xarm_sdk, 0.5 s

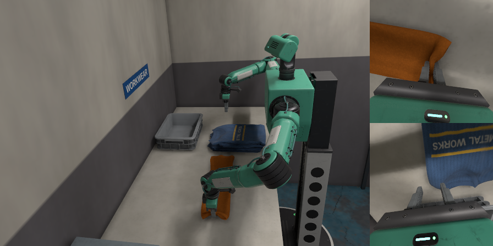R 390 -433 190, 0 0 -100, 0 100 0, 45. L 394 422 17, 0 -10 -99, 0 99 -10, 11. Base. Camera 229 1495 1016, 21 -88 -43, -98 -20 -9
right.set_servo_cartesian([390.1, -433.4, 190.0, 180.0, 0.1, -180.0])
right.set_gripper_position(345)
left.set_servo_cartesian([393.7, 422.1, 16.8, -174.1, 0.0, -179.7])
left.set_gripper_position(84)
base.move(0.0, 0.0, 0.0)

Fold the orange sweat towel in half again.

right.set_servo_cartesian([390.0, -433.4, 190.2, 179.9, 0.1, -180.0])
left.set_servo_cartesian([393.5, 414.1, 27.3, -174.3, 0.1, -179.4])
left.set_gripper_position(45)
base.move(0.0, -0.1, 0.0)
